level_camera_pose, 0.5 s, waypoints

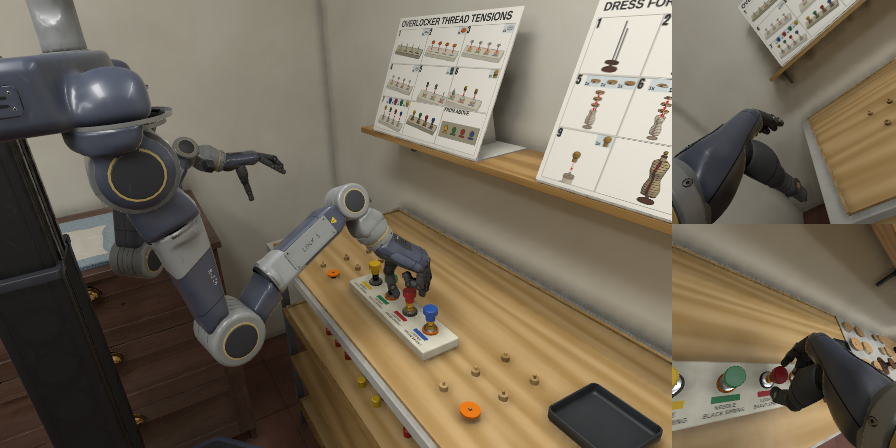R 108 502 761, 0 100 1, 100 0 -7, 22, tips 15 21 124, 15 73 126, 6 43 74, -10 40 66, -21 39 60. L -231 388 1187, 45 87 21, -78 50 -37, 96, tips 15 12 123, 21 -106 124, 4 -106 125, -13 -107 122, -28 -104 102. Base. Camera 589, -3 41 91, 100 8 0
R527626440500600501600500493022t500500500i500500500m500500500r500500500l500500500 L442597547545587521422550463096t500500500i500500500m500500500r500500500l500500500 B500500500

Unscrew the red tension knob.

R527625441500600500547500412022
